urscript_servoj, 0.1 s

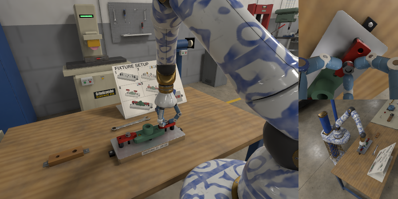R joints -32 38 -43 111 37 46 141, 488 -5 68, -2 2 -100, -99 -11 1, 24, tips 0 -20 132, 18 9 133, -17 10 133. Torso joints 580. Base. Camera -12 304 449, 82 -39 -41, -44 -90 -4
servoj([-0.5607, 0.6719, -0.7463, 1.9380, 0.6524, 0.8078, 2.4695])
rq_move(212)
set_thumb([0.000, -0.020, 0.132])
set_index([0.018, 0.009, 0.133])
set_middle([-0.017, 0.010, 0.133])
set_torso([0.580])
set_base([0.000, 0.000, 0.0000])

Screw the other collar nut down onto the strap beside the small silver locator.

servoj([-0.4556, 0.6230, -0.6035, 1.9387, 0.5305, 0.7585, 2.0645])
rq_move(208)
set_thumb([0.000, -0.021, 0.132])
set_index([0.018, 0.010, 0.133])
set_middle([-0.018, 0.010, 0.133])
set_torso([0.582])
set_base([0.000, 0.000, -0.0001])
